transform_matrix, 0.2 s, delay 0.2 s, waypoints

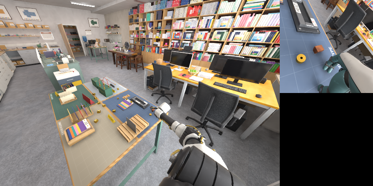R 385 -686 15, 0 0 -100, 62 -79 0, 40, tips 15 19 125, 23 74 126, 6 74 125, -10 40 66, -22 39 59. Base. Head -46 32. Camera 54 -70 712, 59 -60 -54, -72 -70 0
matrix: 0.786 0.618 0.002 0.385 0.618 -0.786 -0.002 -0.686 0.000 0.002 -1.000 0.015; gripper: 0.040; thumb: 0.015 0.019 0.125; index: 0.023 0.074 0.126; middle: 0.006 0.074 0.125; ring: -0.010 0.040 0.066; little: -0.022 0.039 0.059
base: 0.000 0.000 0.000
head: -0.799 0.564

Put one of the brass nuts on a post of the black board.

matrix: 0.787 0.617 0.010 0.385 0.617 -0.787 0.000 -0.686 0.008 0.006 -1.000 0.030; gripper: 0.039; thumb: 0.015 0.020 0.125; middle: 0.006 0.075 0.125; little: -0.021 0.040 0.059
head: -0.796 0.564
